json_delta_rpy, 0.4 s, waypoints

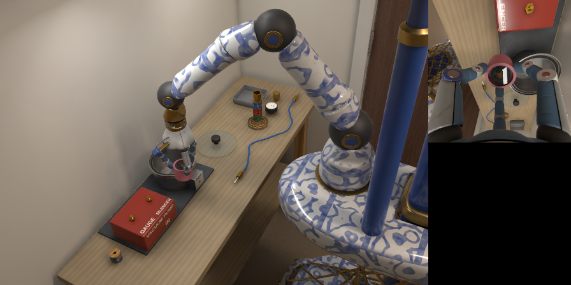R 496 174 169, 0 1 -100, 82 -58 -1, 50, tips 0 -32 146, 30 18 146, -28 16 146. Base. Camera -144 919 1066, 44 -63 -64, -86 -51 -9

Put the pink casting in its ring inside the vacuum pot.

{"arm": {"position": {"x": 81.0, "y": -54.3, "z": -9.8}, "rotation": {"roll": -0.3, "pitch": 0.0, "yaw": -8.4}, "grip": 0.25, "thumb": {"thumb_x": 0.0, "thumb_y": 13.6, "thumb_z": -4.6}, "index": {"index_x": -16.8, "index_y": -10.8, "index_z": -6.5}, "middle": {"middle_x": 16.2, "middle_y": -9.3, "middle_z": -6.4}}, "base": {"forward": 0.0, "left": 0.1, "turn_left": 0.0}}
